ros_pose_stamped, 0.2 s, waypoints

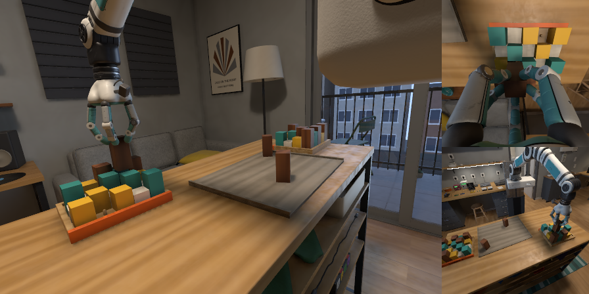R 736 197 182, 1 1 -100, 70 71 2, 39, tips 0 -26 146, 25 -8 146, 15 22 146, -18 24 146, -26 -8 146. Base. Camera 122 285 257, 81 -55 -22, -58 -81 -8
pose: {position: {x: 0.7356, y: 0.1966, z: 0.1818}, orientation: {x: 0.381, y: 0.924, z: 0.008, w: 0.004}}
gripper: {position: 0.0388}
thumb: {thumb_x: 0.0000, thumb_y: -0.0260, thumb_z: 0.1461}
index: {index_x: 0.0245, index_y: -0.0085, index_z: 0.1459}
middle: {middle_x: 0.0151, middle_y: 0.0219, middle_z: 0.1464}
ring: {ring_x: -0.0177, ring_y: 0.0237, ring_z: 0.1464}
little: {little_x: -0.0258, little_y: -0.0080, little_z: 0.1457}
base: {forward: 0.0000, left: 0.0000, turn_left: 0.000}

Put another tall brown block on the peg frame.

pose: {position: {x: 0.7353, y: 0.1961, z: 0.1558}, orientation: {x: 0.381, y: 0.924, z: 0.008, w: 0.004}}
gripper: {position: 0.0234}
thumb: {thumb_x: -0.0010, thumb_y: -0.0180, thumb_z: 0.1428}
index: {index_x: 0.0163, index_y: -0.0004, index_z: 0.1417}
middle: {middle_x: 0.0046, middle_y: 0.0103, middle_z: 0.1393}
ring: {ring_x: -0.0068, ring_y: 0.0097, ring_z: 0.1384}
little: {little_x: -0.0118, little_y: -0.0012, little_z: 0.1387}
base: {forward: 0.0001, left: 0.0000, turn_left: 0.000}
